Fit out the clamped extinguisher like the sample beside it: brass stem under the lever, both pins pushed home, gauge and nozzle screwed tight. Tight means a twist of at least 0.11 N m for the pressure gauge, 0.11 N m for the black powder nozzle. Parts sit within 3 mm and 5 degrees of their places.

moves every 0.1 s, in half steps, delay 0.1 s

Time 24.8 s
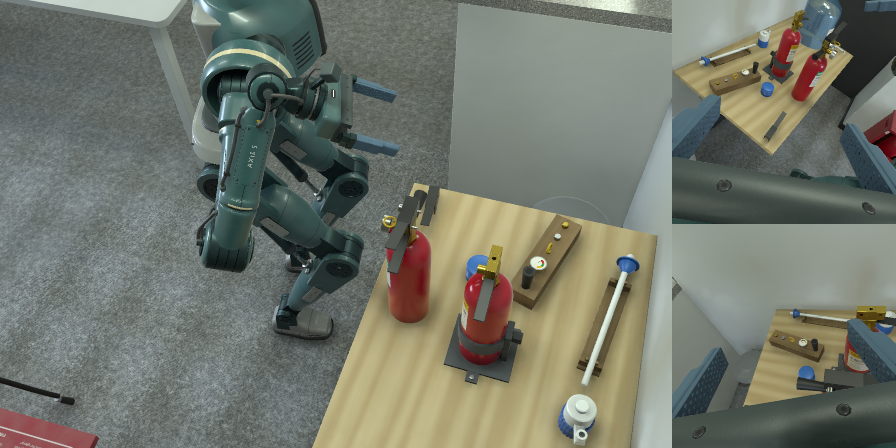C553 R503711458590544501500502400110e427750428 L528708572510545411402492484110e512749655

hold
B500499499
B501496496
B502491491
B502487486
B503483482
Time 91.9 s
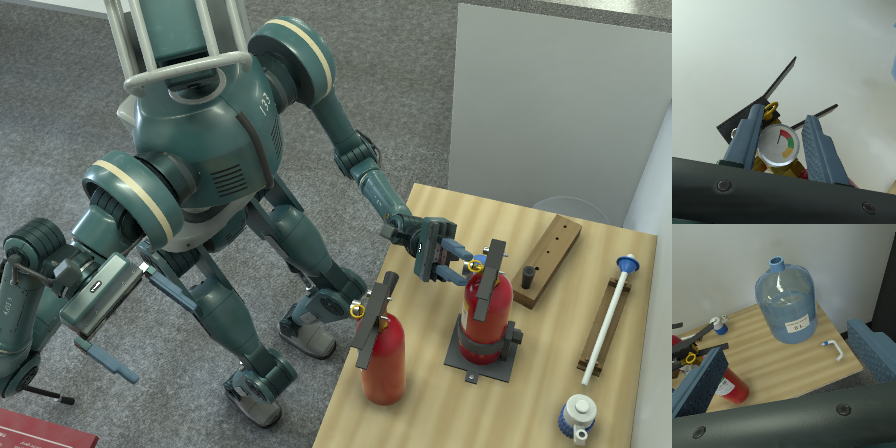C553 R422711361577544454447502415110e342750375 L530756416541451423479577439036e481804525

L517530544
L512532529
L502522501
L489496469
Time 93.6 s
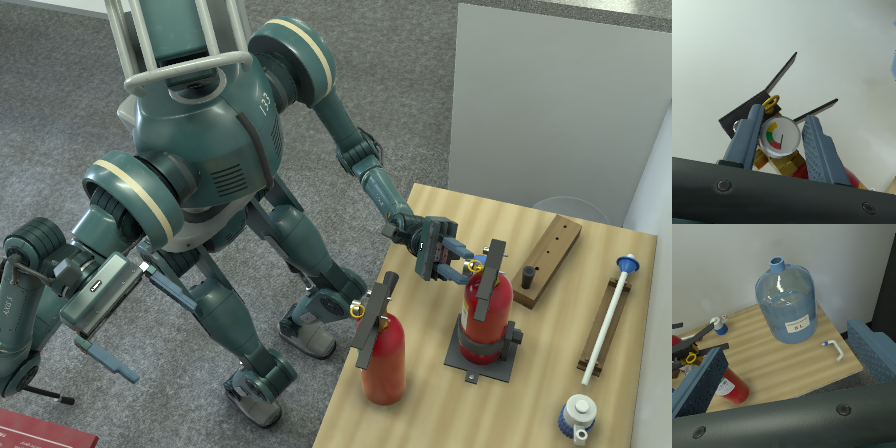C553 R422711361577544454447502415110e342750375 L530757415541450424479576439036e482804525

L511506531e504500531
L517528544
L511532531
L502522501
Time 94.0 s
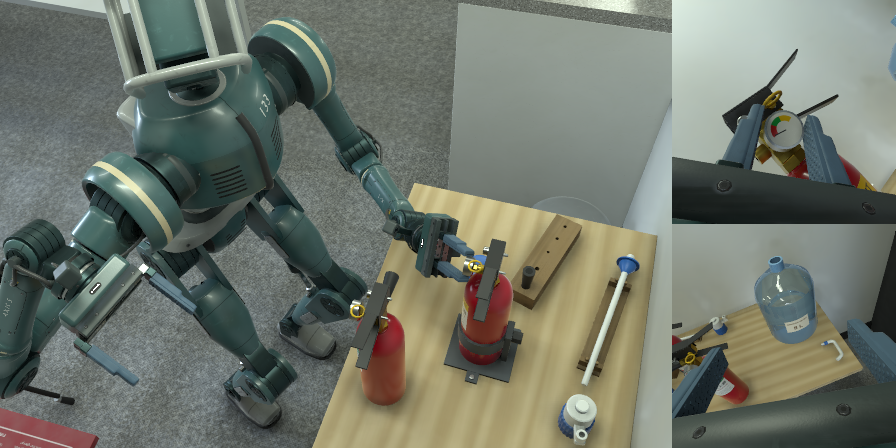C553 R422711361577544454447502415110e342750375 L532760420540451423478577440036e484803532

L491496470
L484472454
L489468469
L499480497
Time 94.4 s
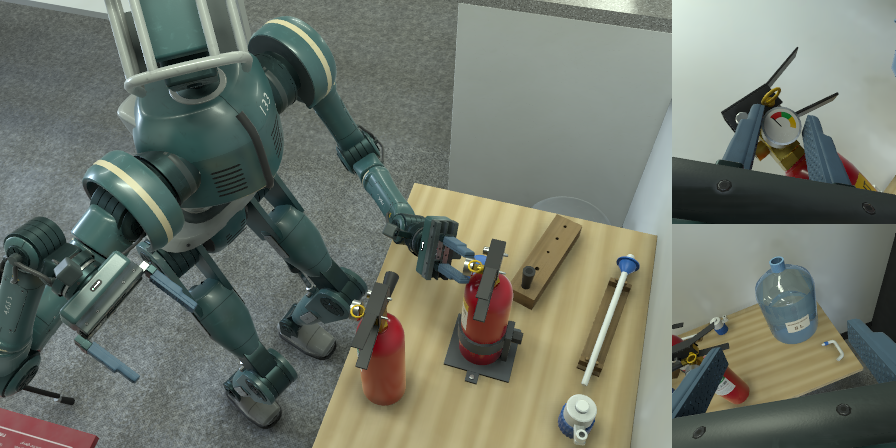C553 R422710361577544454447502415110e342750375 L530757416541450424479576438036e481804525

L511506531
L516530546
L511532531
L502520501
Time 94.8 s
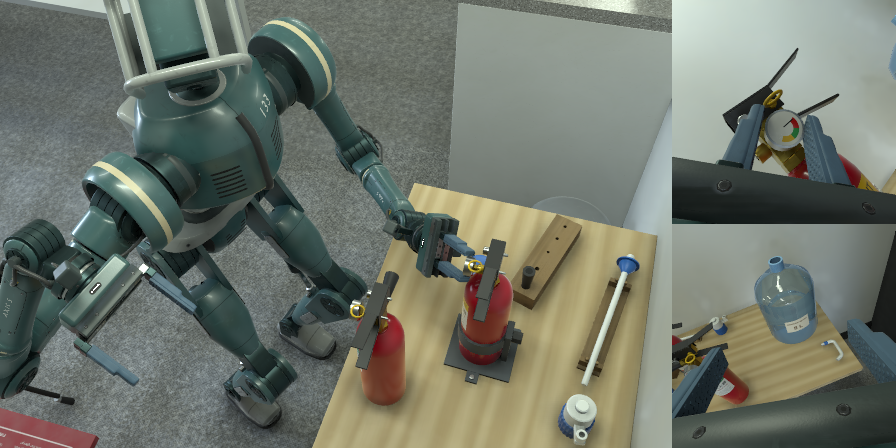C553 R422711361577544454447502415110e342750375 L532761421541451423479577440035e484803533

L490494467
L484472454
L489470469
L498480499
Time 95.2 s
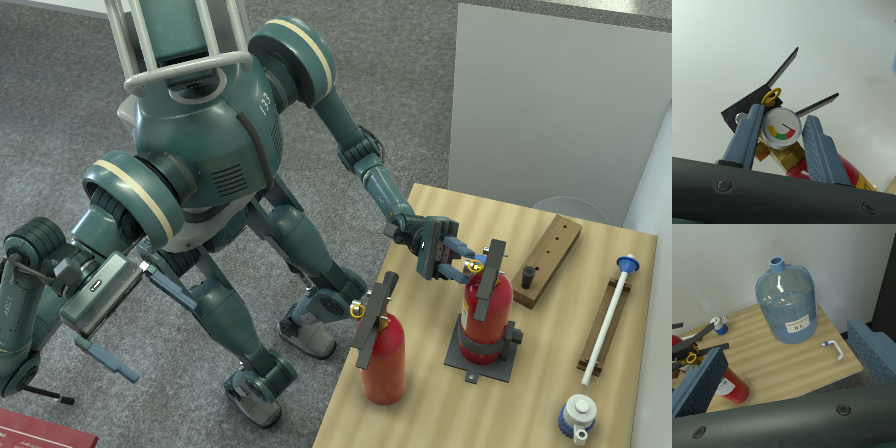C553 R422711361577544454447502415110e342750375 L531757416541450424479576438036e481804525

L509506530
L516530546
L511532531
L502520501
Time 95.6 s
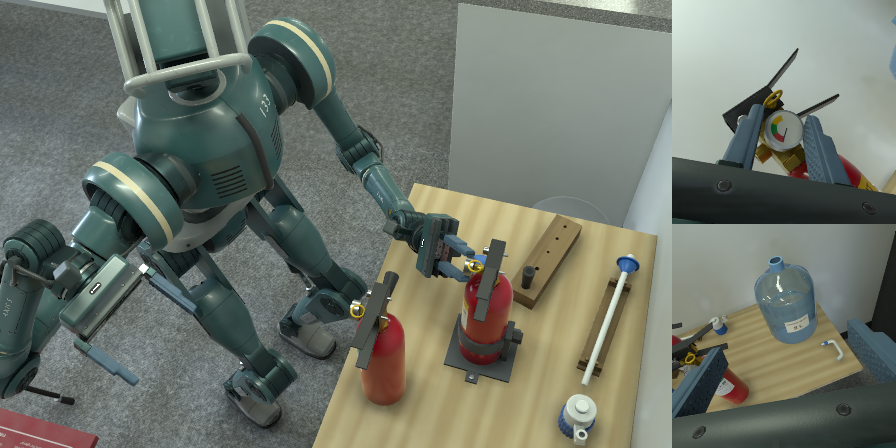C553 R422711361577544454447502415110e342750375 L532761421541451423479577440035e484802533

L489496469
L484472454
L489470469
L497478493
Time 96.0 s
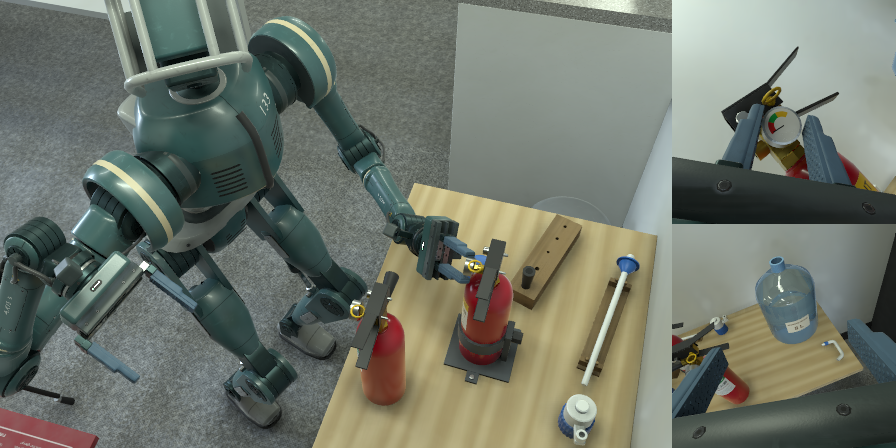C553 R422710361577544454447502415110e342750375 L531757416541450424479576438036e482804525

L504500512
L507520519
L506518516
L503510507
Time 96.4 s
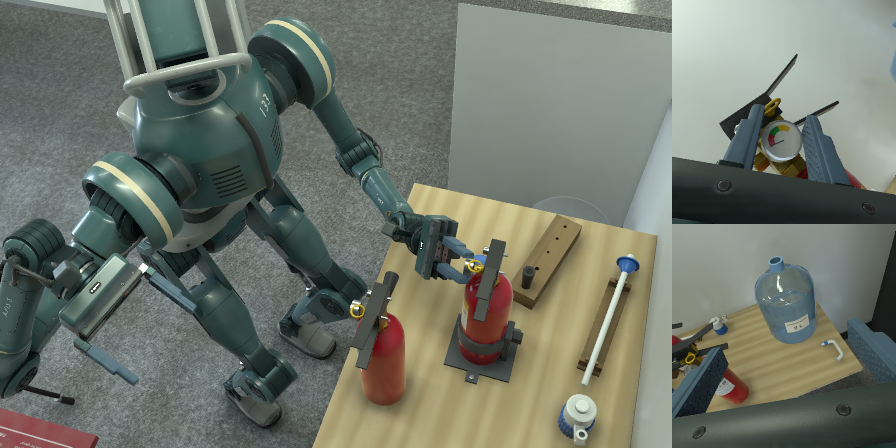C553 R422711361577544454447502415110e342750375 L531758418541451423479577439035e483803529

hold
hold
L500500500500500500465
hold
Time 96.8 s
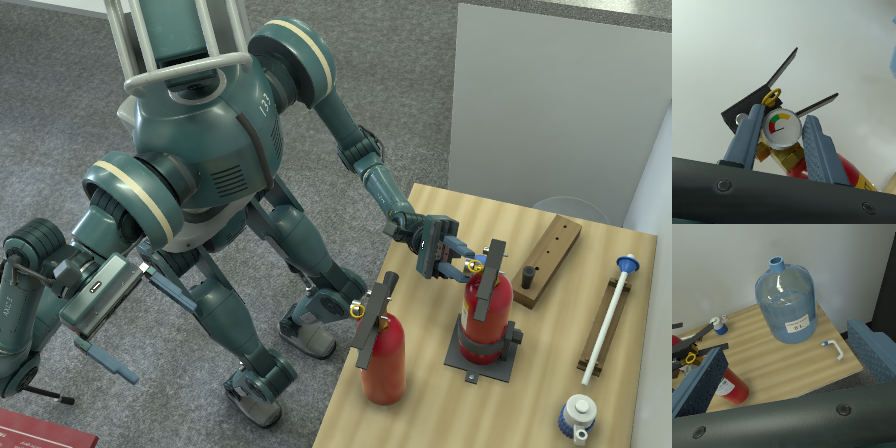C553 R422711361577544454447502415110e342750375 L531759418541451423479577439035e483803529

hold
L500500500
L500500500503500499500
L499502497515500495500
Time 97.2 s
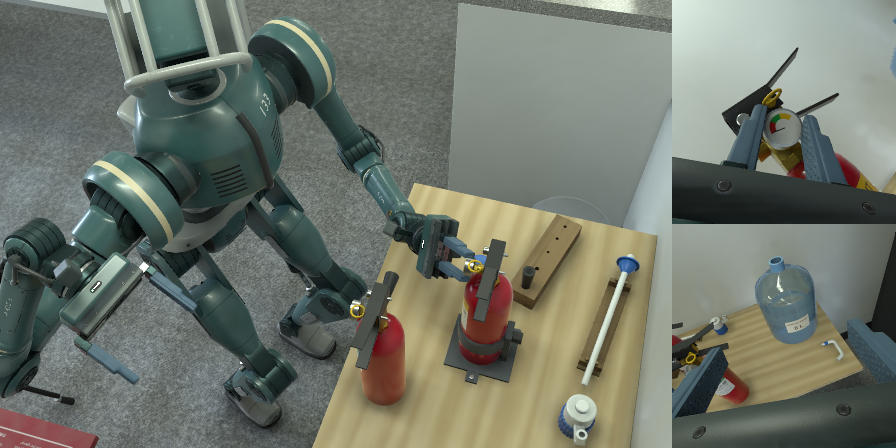C553 R422711361577544454447502415110e342750375 L531759418541451423479577440032e483803529

L499502497530500491500
L499502497537500486500
L500504500540500485500
L500504500540500485500
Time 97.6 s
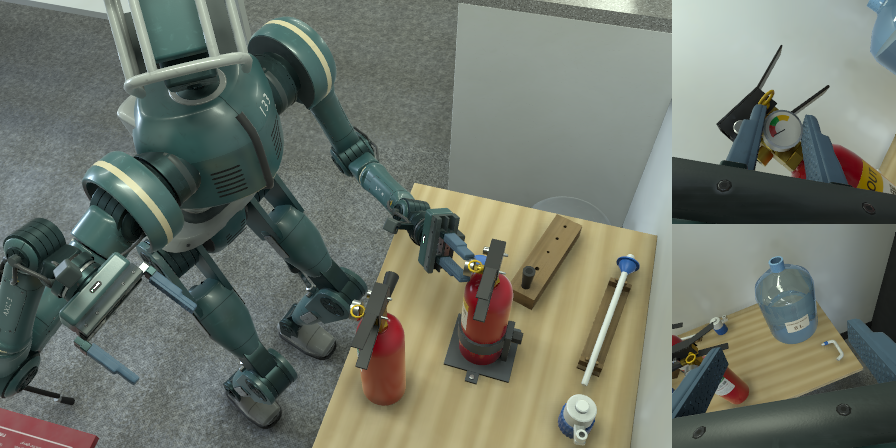C553 R422711361577544454447502415110e342750375 L531759418537467413485590459033e478805527

L500504500537498486500e485504479
L500502500523498491500
L500502500
hold
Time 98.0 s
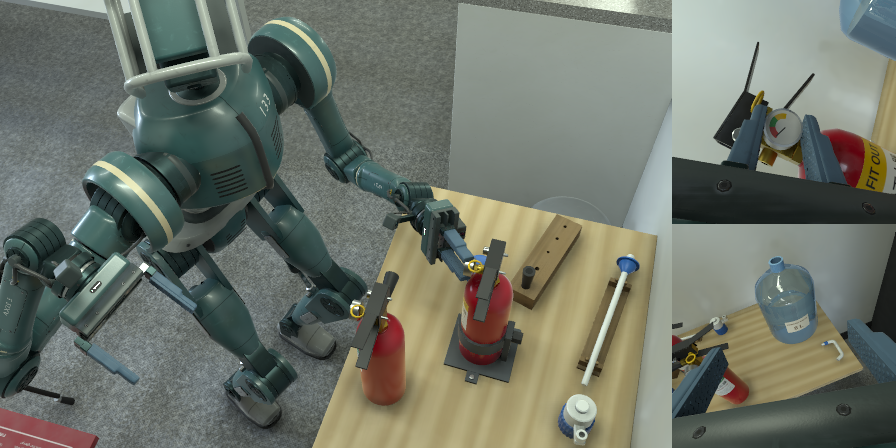C553 R422711361577544454447502415110e342750375 L531760417536479409491596474032e476805525

hold
L500502500504500498510
L500502500504500498508
hold
hold
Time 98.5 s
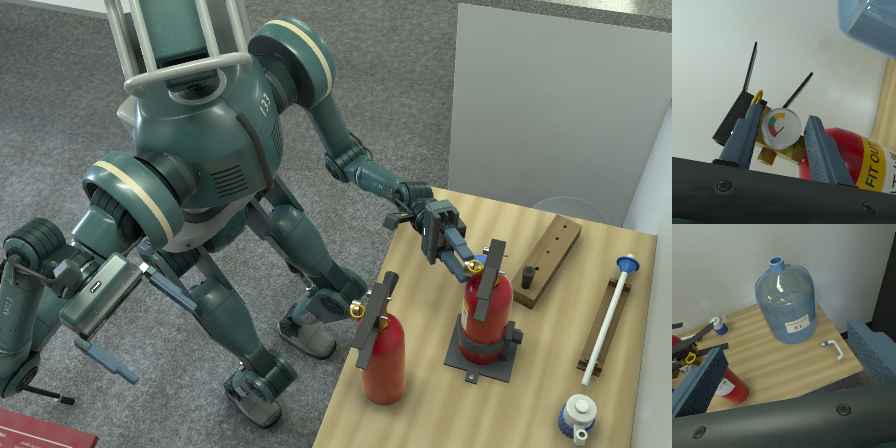C553 R422711361577544454447502415110e342750375 L531760418536480409492597475040e476805525

L494502517
L480510549
L478518564509500501500
L489520555523500501500
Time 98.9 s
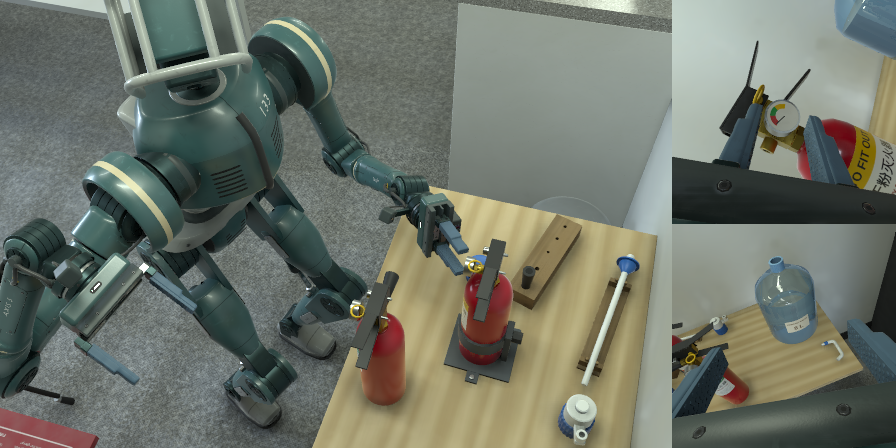C553 R422711361577544454447502415110e342750375 L528762427536484408492598480040e473806533

L502520534535500501500
L511522524539500502500
L520522520539500502500
L526524519539500502500e544488498
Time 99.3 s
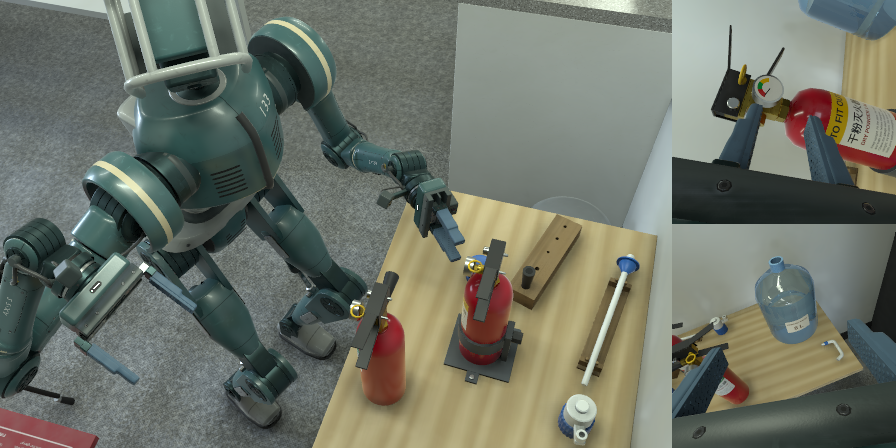C553 R422711361577544454447502415110e342750375 L530766432536507407491600504040e476805536

L527524517539502502500e553484496
L531526515539502502500e562478499
L535528515539504502500e571474500
L538528515539504502500
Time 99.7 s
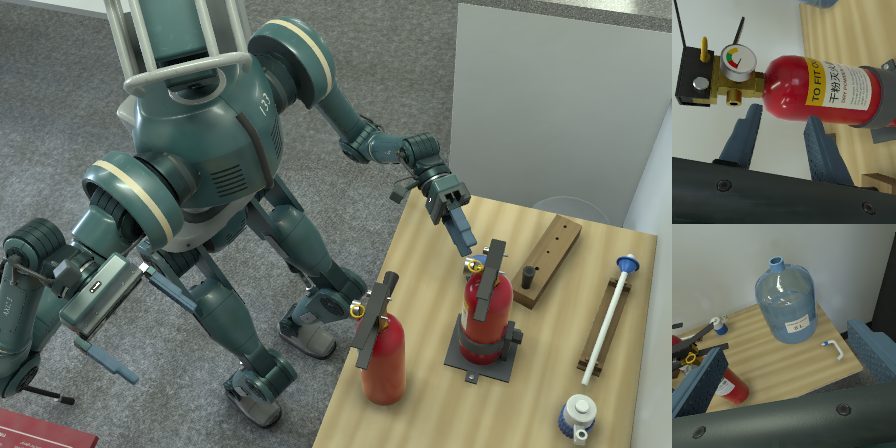C553 R422711361577544454447502415110e342750375 L537773435534536413491593535040e489800535

L542528513539506502500
L543528511538506503500
L543530511538508503500
L542530513538508503500
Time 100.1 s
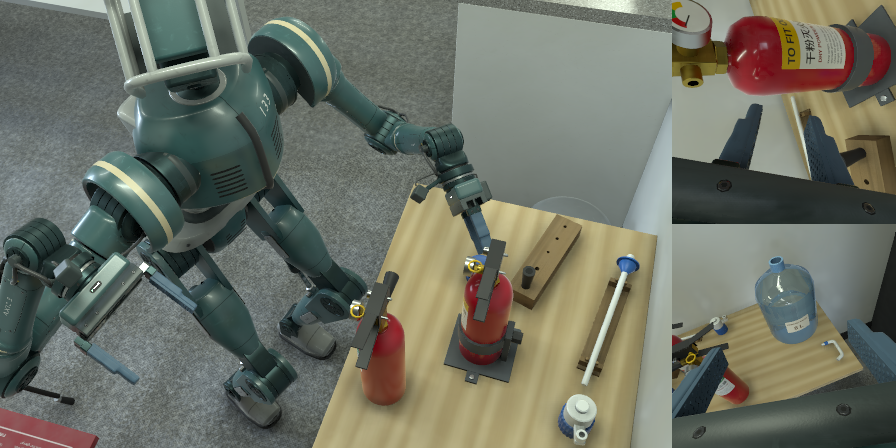C553 R422711361577544454447502415110e342750375 L545778437530557423491582557040e503792534

L545532512538508503500
L543532511537510505500
L543532511537510505500
L541530510537510505500e537462464
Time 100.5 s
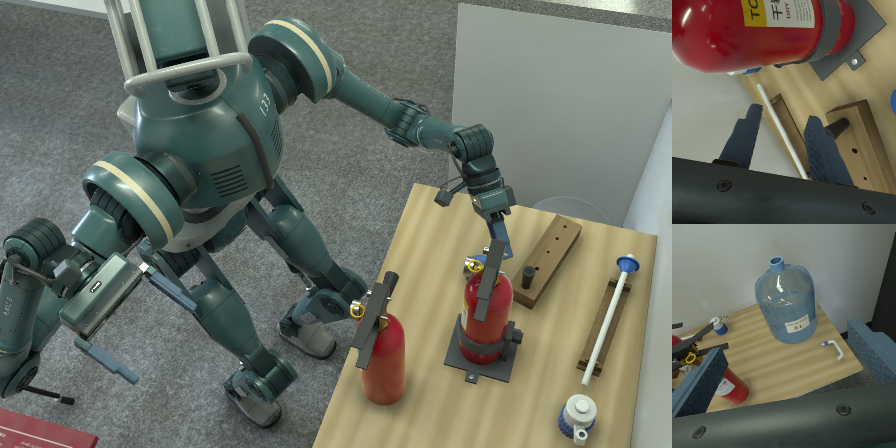C553 R422711361577544454447502415110e342750375 L556785440523579443494560580040e514784529

L540532509536510507500
L536532507538512508500
L532532509538512508500
L531530508535512508500
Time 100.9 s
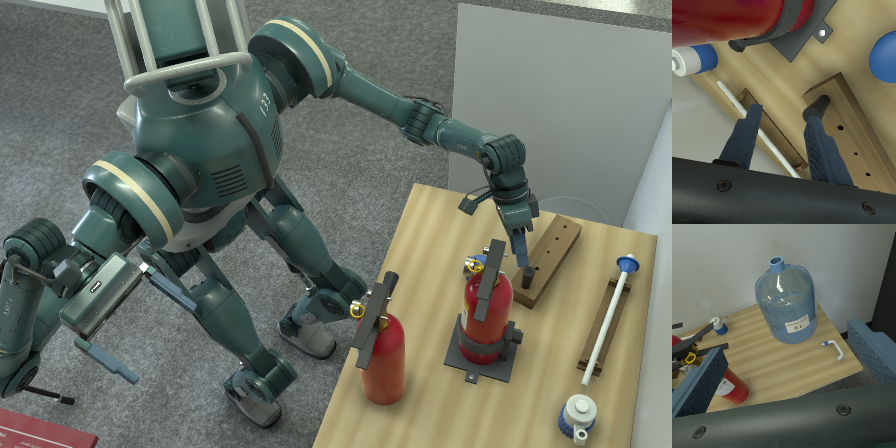C553 R422711361577544454447502415110e342750375 L562791441515591462498539592040e521775521

L525532509535512508500
L521532509537512509500
L516530508534512510500e520454458
L512528508531512511500
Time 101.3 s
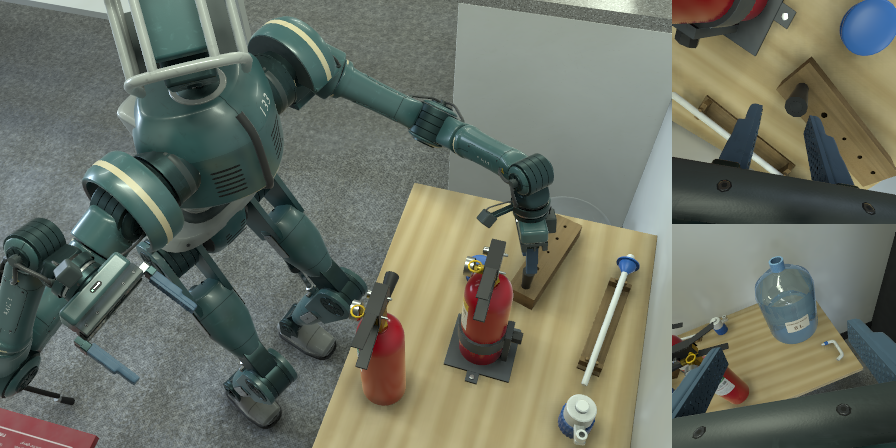C553 R422711361577544454447502415110e342750375 L567798443506599485505515599040e525766512

L507524507525510509500
L501516506519508507500
L500508504512504503500
L499504502504502500500
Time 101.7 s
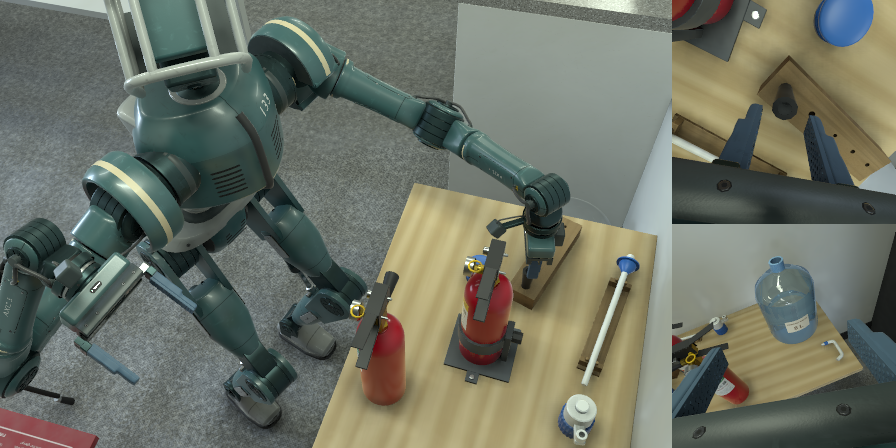C553 R422711361577544454447502415110e342750375 L568802444500600500511500599040e526762505

hold
hold
L499520497
L498540496497500501500
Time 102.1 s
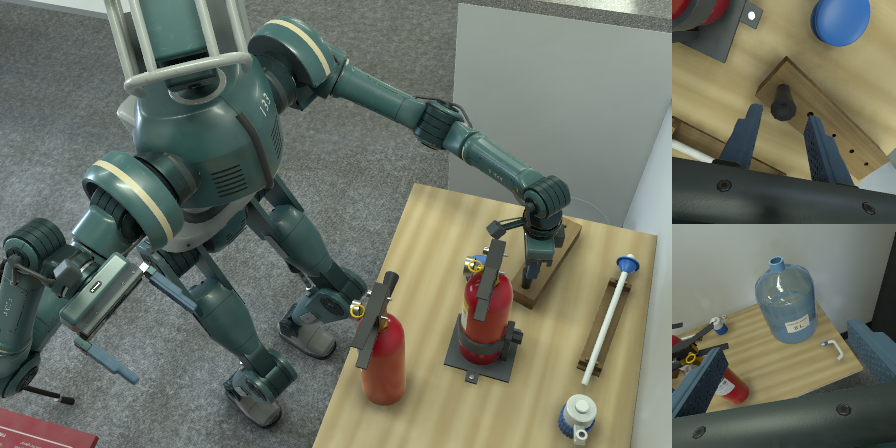C553 R422711361577544454447502415110e342750375 L567804444500600500511500599040e525762505

L497548498
L497540501
L500532500
L500526500
